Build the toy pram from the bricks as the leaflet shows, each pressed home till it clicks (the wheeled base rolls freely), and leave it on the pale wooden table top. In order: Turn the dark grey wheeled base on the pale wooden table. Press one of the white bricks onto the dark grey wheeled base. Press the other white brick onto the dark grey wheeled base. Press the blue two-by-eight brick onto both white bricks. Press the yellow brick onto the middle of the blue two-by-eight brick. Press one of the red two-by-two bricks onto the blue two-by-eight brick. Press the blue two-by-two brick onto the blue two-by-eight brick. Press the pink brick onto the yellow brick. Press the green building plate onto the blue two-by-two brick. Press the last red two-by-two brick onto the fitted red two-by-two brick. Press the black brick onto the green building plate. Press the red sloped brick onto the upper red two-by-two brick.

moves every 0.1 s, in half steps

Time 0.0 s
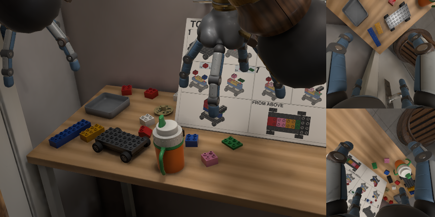C529 R522626495500600500409500542195t500390679i609500679m500609679r391500679e532561391 L408616535500600500591500458195t500610679i610500679m500390679r390500679e439550435

R499498498 L497500500
B503499495
B512496483
B523492468
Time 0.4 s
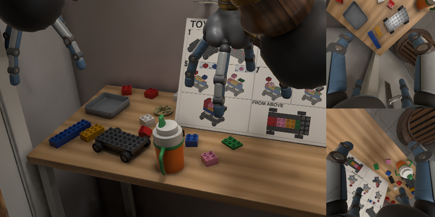C529 R527625493500600500411500545195t500390679i609500679m500609679r391500679e534561390 L414616537500600500589500455195t500610679i610500679m500390679r390500679e441550436

L504500502 B533489456
R506504503 B538487448
B538487447
L498498496 B534488452
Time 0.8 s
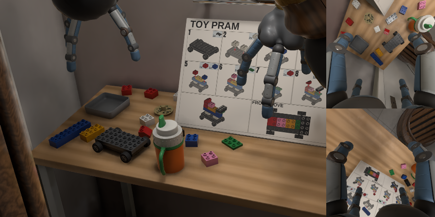C529 R555627487499600500419500558195t500390679i609500679m500609679r391500679e545561383 L450617547499600500581500442195t500610679i610500679m500390679r390500679e459550443

B526491463
B515494477
hold
hold
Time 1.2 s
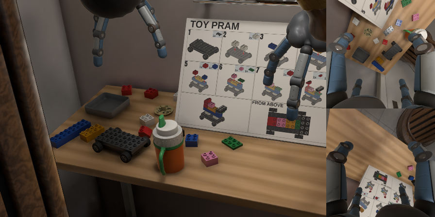C529 R564626481499600500422499563195t500390679i609500679m500609679r391500679e549562378 L463616548499600500578501437195t500610679i610500679m500390679r390500679e469550443

hold
hold
hold
hold
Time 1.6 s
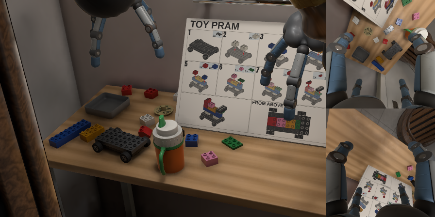C529 R564626482500600500422500563195t500390679i609500679m500609679r391500679e549561379 L462616548500600500578500437195t500610679i610500679m500390679r390500679e469550444

hold
hold
hold
hold
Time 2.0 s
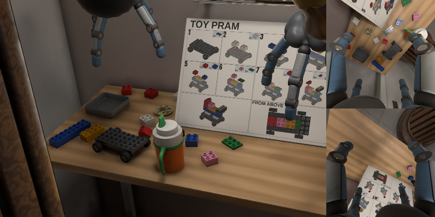C529 R564626481500600500422500563195t500390679i609500679m500609679r391500679e549561378 L463616548500600500578500437195t500610679i610500679m500390679r390500679e469550444

Li501500500r499500500
Li509500496r491500496
Li521500490r479500490
Li529500483r471500483
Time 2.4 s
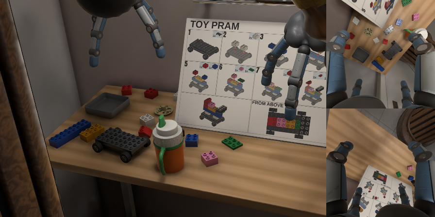C529 R564626482500600500422500563195t500390679i609500679m500609679r391500679e549561379 L463616548500600500578500437195t500610679i623500673m500390679r377500673e469550444

Li522500487r478500487
Li515500489r485500489
Li509500493r491500493
Li507500495r493500495
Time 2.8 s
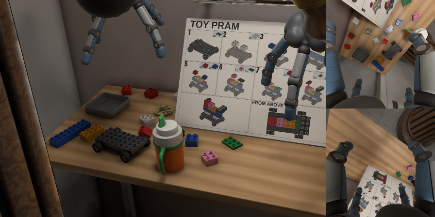C529 R564626482500600500422500563195t500390679i609500679m500609679r391500679e549561378 L463616548500600500578500437195t500610679i643500660m500390679r357500660e469550444

hold
R501498498 L497504498t500496500m500505500
R510498493 L494514491t500490500m500510500
R526498484 L488532482501500498500t500488500m500512500
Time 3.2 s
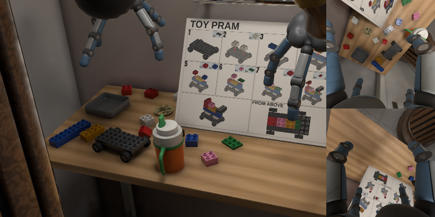C529 R566626481500600500422500563195t500390679i609500679m500609679r391500679e550561378 L462619547500600500578500437186t500603679i646500658m500398679r354500658e468550443

R548498475 L484554471t500490500m500511500
R562498469 L480572463502498497500t500493500m500511500
R568498468 L476584458t500495500m500504500
R565498468 L474590454504498498500t500495500m500504500
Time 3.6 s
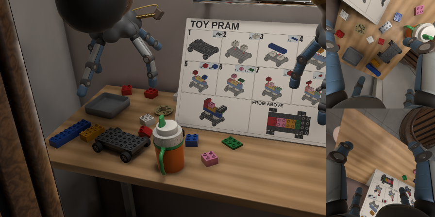C529 R580626474499600500422500563195t500390679i609500679m500609679r391500679e553558374 L458635538501600502579500438165t500593679i646500658m500408679r354500658e463553435

R554496473 L475594452t500500501i499500501m500508501r501500501
R540498479 L476590455501498498500t500504500i500500499m500501500r500500499
R527498487 L478586459501498498500t500499500i500500499m500501500r500500499e475510477
R513498492 L481580464502498497500t500490500i498500501m500512500r502500501e474512481
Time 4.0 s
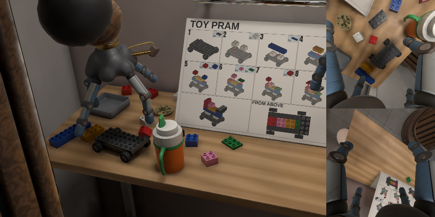C529 R588626470499600500422499563195t500390679i609500679m500609679r391500679e556556371 L454655529502600503580500439162t500593680i645500658m500411679r355500658e458555428

R504498495 L486568472t500498499i501500499m500499499r499500499
L488552482t500499499i501500500r499500500
L491534491
L495520496
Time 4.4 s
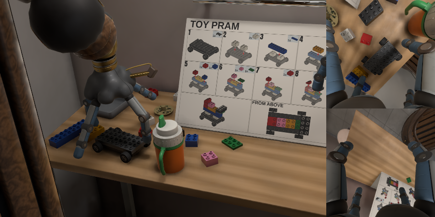C529 R589626470500600500422500563195t500390679i609500679m500609679r391500679e556556371 L452666526503600504580500440159t500590679i647500657m500411679r353500657e455556426

Lm500499500
hold
hold
hold
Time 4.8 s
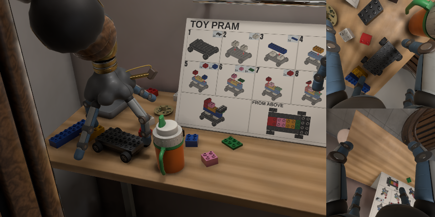C529 R589626470500600500422500563195t500390679i609500679m500609679r391500679e556556371 L452666526503600504580500440160t500590679i646500658m500410679r354500658e455556427

hold
hold
R496496499
hold
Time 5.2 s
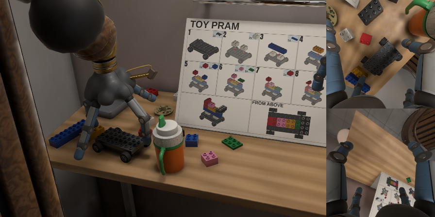C529 R589626470500600500422500563195t500390679i609500679m500609679r391500679e556556371 L452666526503600504580500440160t500590679i646500658m500410679r354500658e455556427

hold
L497516500t500498500m500502500
L497530500t500492500m500508500
L497530500t500488500m500513500
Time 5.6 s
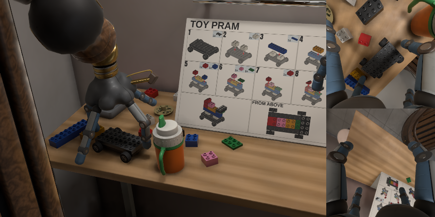C529 R589626470500600500422500563195t500390679i609500679m500609679r391500679e556556371 L452670526503600504580500440151t500585679i646500658m500414679r354500658e454557428

L498524499m500513500
Lt500493500m500512500
R496498499 Lm500506500
Lt500496500m500505500
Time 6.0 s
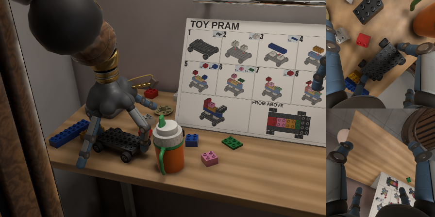C529 R588626470500600500422500563195t500390679i609500679m500609679r391500679e556556371 L452673526503600504580500440130t500576679i646500658m500427679r354500658e454558429

Lt500494500
L497500500i499500501m500514499r501500501
L497498500t500486499i495500504m500528496r505500504
L497490500500498500500t500485498i491500508m500531494r509500508
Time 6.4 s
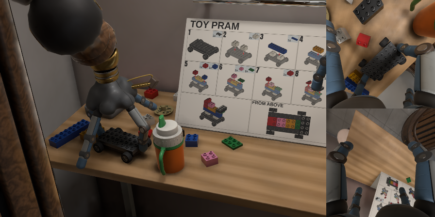C529 R588626470500600500422500563195t500390679i609500679m500609679r391500679e556556371 L452672526503600504580500440122t500574679i643500660m500432679r357500660e454558429

L498482499500494500500t500488499m500522497
L498482496500484500500t500489499i492500506m500517498r508500506e514488495
L499488494500476500500t500492500i492500506m500512499r508500506
L499494494500472500500t500494500i492500506m500509500r508500506
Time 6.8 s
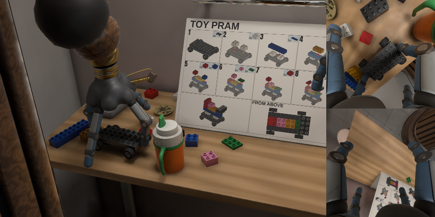C529 R588626470500600500422500563195t500390679i609500679m500609679r391500679e556556371 L452669525503600504587500451123t500574679i633500668m500432679r367500668e457555428

L498498496500470500500t500496500i493500505m500507500r507500505
L498500496500472500500t500497500i499500501m500506500r501500500
L498500496500472500500i505500497r495500497
L500498493500470500500i507500495r495500496
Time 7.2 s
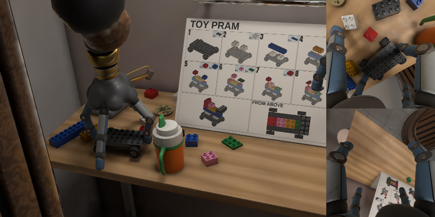C529 R588626470500600500422500563195t500390679i609500679m500609679r391500679e556556371 L452669524502600505596500472124t500575679i632500669m500432679r368500669e463551430

L499498494502470501500t500495500m500508499r500500499
L499498494500472500500t500494500i502500498r503500502
L498500496500472500500i500500499m500509499r506500504e522486511
L498504496500476500500t500495500i499500500r506500504
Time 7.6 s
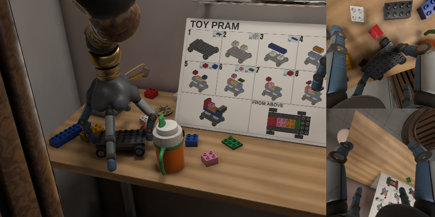C529 R588626470500600500422500563195t500390679i609500679m500609679r391500679e556556371 L453670523501600505600500493123t500575679i631500670m500432679r371500670e469547431

L498508496500480500500m500508499r504500502
L497512498500488500500
L498514499500494500500t500496500i506500496r501500500
L497508500
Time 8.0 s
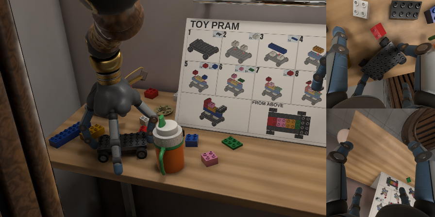C529 R588626470500600500422500563195t500390679i609500679m500609679r391500679e556556371 L453672523500600505600500502123t500575679i630500671m500432679r375500672e471546434

L498502499
hold
hold
hold
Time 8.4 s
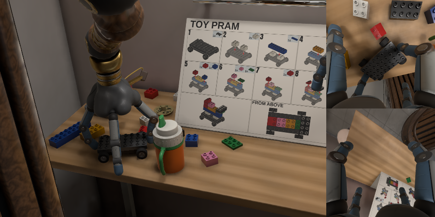C529 R588626470500600500422500563195t500390679i609500679m500609679r391500679e556556371 L453672523500600505600500501123t500575679i634500667m500432679r375500672e471546434

L498502499t500496500m500505500
Lt500499500m500502500
Lt500501500m500499500
Lt500502500m500499500
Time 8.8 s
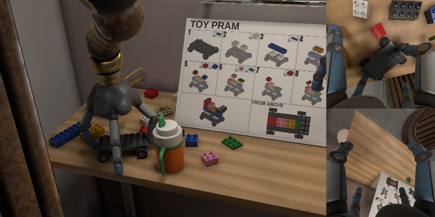C529 R588626470500600500422500563195t500390679i609500679m500609679r391500679e556556371 L453673523500600505600500501126t500576679i634500667m500431679r375500672e471546434

Lt500502500m500498500
L497500500t500503500m500497500
L497490500t500506500i503500498m500491500r495500497
L497480500t500507500i507500494m500488500r488500492
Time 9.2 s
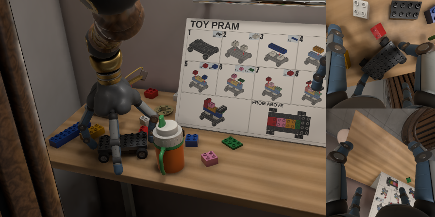C529 R588626470500600500422500563195t500390679i609500679m500609679r391500679e556556371 L453671523500600505600500501135t500581679i635500667m500426679r373500671e471546433

L498470499t500504500i506500495r484500489
L497466500t500499500r486500490
L497472500t500498500i505500496
L497482500r494500495
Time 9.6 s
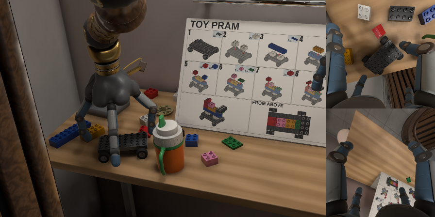C529 R588626470500600500422500563195t500390679i609500679m500609679r391500679e556556371 L453665523500600505600500501144t500582679i637500665m500418679r358500660e473543432

Li505500496
Li505500496
Li505500496
Li505500495
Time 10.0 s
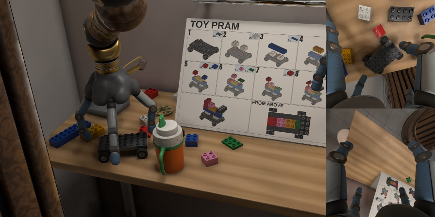C529 R588626470500600500422500563195t500390679i609500679m500609679r391500679e556556371 L453665523500600505600500501144t500582679i643500661m500418679r355500658e473542432

hold
Lr499500500e516486512
Le534470527
Le543462539
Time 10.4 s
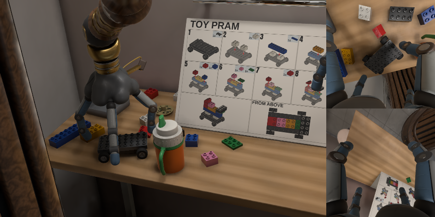C529 R588626470500600500422500563195t500390679i609500679m500609679r391500679e556556371 L453665523500600505600500501144t500582679i646500658m500418679r354500657e477540434

Le544460542
Le540460544
Le538460547
Le535460547
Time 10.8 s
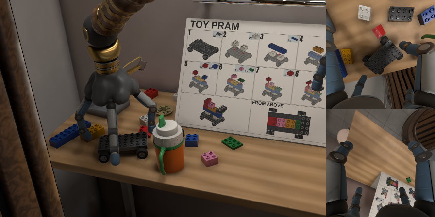C529 R588626470500600500422500563195t500390679i609500679m500609679r391500679e556556371 L453665523500600505600500501144t500582679i646500657m500418679r354500658e485531444

L498498499e523472534
Le509488514
hold
hold
